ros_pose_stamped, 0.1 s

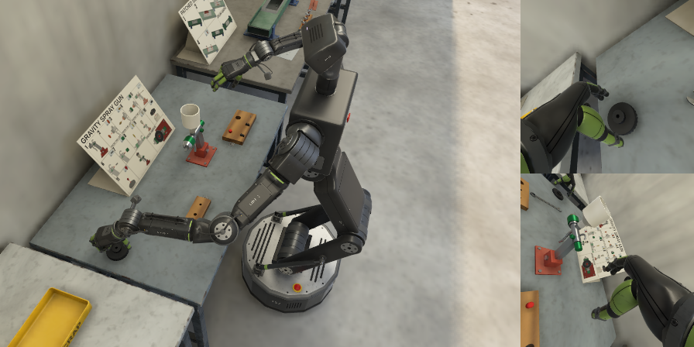R 451 -210 1023, 44 -1 -90, 58 76 28, 83, tips 15 -3 124, 23 96 126, 6 96 125, -10 40 66, -21 39 60. L 583 511 818, 1 0 -100, -97 -23 -1, 90, tips 15 6 125, 24 -100 126, 7 -99 126, -10 -40 66, -21 -39 60. Base. Camera -47 1006 2042, 16 -62 -77, -95 -31 6
right_pose: {position: {x: 0.4506, y: -0.2104, z: 1.0230}, orientation: {x: 0.335, y: 0.915, z: 0.074, w: 0.214}}
right_gripper: {position: 0.0833}
right_thumb: {thumb_x: 0.0148, thumb_y: -0.0026, thumb_z: 0.1244}
right_index: {index_x: 0.0235, index_y: 0.0956, index_z: 0.1256}
right_middle: {middle_x: 0.0061, middle_y: 0.0957, middle_z: 0.1254}
right_ring: {ring_x: -0.0095, ring_y: 0.0405, ring_z: 0.0659}
right_little: {little_x: -0.0212, little_y: 0.0388, little_z: 0.0599}
left_pose: {position: {x: 0.5835, y: 0.5107, z: 0.8176}, orientation: {x: -0.783, y: 0.622, z: -0.002, w: 0.004}}
left_gripper: {position: 0.0901}
left_thumb: {thumb_x: 0.0146, thumb_y: 0.0056, thumb_z: 0.1248}
left_index: {index_x: 0.0243, index_y: -0.0997, index_z: 0.1259}
left_middle: {middle_x: 0.0066, middle_y: -0.0992, middle_z: 0.1258}
left_ring: {ring_x: -0.0102, ring_y: -0.0399, ring_z: 0.0660}
left_little: {little_x: -0.0212, little_y: -0.0389, little_z: 0.0595}
base: {forward: 0.0000, left: 0.0000, turn_left: 0.000}

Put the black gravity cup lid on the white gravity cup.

right_pose: {position: {x: 0.4504, y: -0.2103, z: 1.0231}, orientation: {x: 0.335, y: 0.915, z: 0.074, w: 0.214}}
right_gripper: {position: 0.0831}
right_thumb: {thumb_x: 0.0147, thumb_y: -0.0025, thumb_z: 0.1244}
right_index: {index_x: 0.0234, index_y: 0.0958, index_z: 0.1256}
right_middle: {middle_x: 0.0060, middle_y: 0.0952, middle_z: 0.1254}
right_little: {little_x: -0.0210, little_y: 0.0388, little_z: 0.0600}
left_pose: {position: {x: 0.5834, y: 0.5091, z: 0.8152}, orientation: {x: -0.783, y: 0.622, z: -0.002, w: 0.003}}
left_thumb: {thumb_x: 0.0148, thumb_y: 0.0053, thumb_z: 0.1248}
left_index: {index_x: 0.0242, index_y: -0.0997, index_z: 0.1259}
left_middle: {middle_x: 0.0066, middle_y: -0.0994, middle_z: 0.1258}
left_ring: {ring_x: -0.0102, ring_y: -0.0399, ring_z: 0.0655}
left_little: {little_x: -0.0208, little_y: -0.0389, little_z: 0.0596}
base: {forward: -0.0001, left: 0.0000, turn_left: 0.000}
